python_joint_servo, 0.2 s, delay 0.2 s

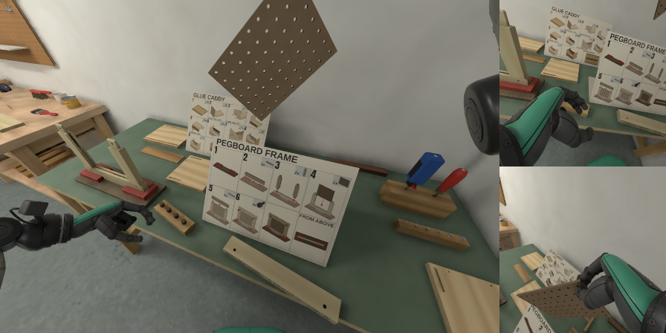R joints 101 23 -39 79 61 -97 49, 546 -75 600, 17 40 -90, 98 1 19, 0, tips 16 35 123, 24 48 125, 6 49 124, -10 43 56, -22 42 51. L joints -17 21 34 123 79 -86 10, 336 276 140, -10 -74 -66, -99 5 9, 36, tips 15 -21 124, 24 -72 125, 6 -72 125, -10 -40 66, -21 -39 59. Torso joints 342. Base. Head 0 39. Camera 103 0 558, 75 0 -66, 0 -100 0
right.servo_j([1.768, 0.393, -0.679, 1.373, 1.066, -1.695, 0.852])
right.gripper.move(0.000)
right.move_thumb(0.016, 0.035, 0.123)
right.move_index(0.024, 0.048, 0.125)
right.move_middle(0.006, 0.049, 0.124)
right.move_ring(-0.010, 0.043, 0.056)
right.move_little(-0.022, 0.042, 0.051)
left.servo_j([-0.300, 0.367, 0.589, 2.152, 1.372, -1.500, 0.178])
left.gripper.move(0.036)
left.move_thumb(0.015, -0.021, 0.124)
left.move_index(0.024, -0.072, 0.125)
left.move_middle(0.006, -0.072, 0.125)
left.move_ring(-0.010, -0.040, 0.066)
left.move_little(-0.021, -0.039, 0.059)
torso.move(0.342)
base.move(0.000, 0.000, 0.000)
head.move(0.002, 0.680)

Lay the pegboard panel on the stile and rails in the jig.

right.servo_j([1.844, 0.355, -0.738, 1.416, 1.133, -1.837, 1.137])
right.move_thumb(0.021, 0.066, 0.108)
right.move_index(0.016, 0.026, 0.112)
right.move_middle(0.004, 0.033, 0.112)
right.move_ring(-0.010, 0.044, 0.055)
right.move_little(-0.021, 0.041, 0.052)
left.servo_j([-0.300, 0.368, 0.591, 2.156, 1.373, -1.501, 0.180])
left.move_little(-0.021, -0.039, 0.060)
torso.move(0.341)
base.move(0.000, 0.000, 0.001)
head.move(0.003, 0.680)
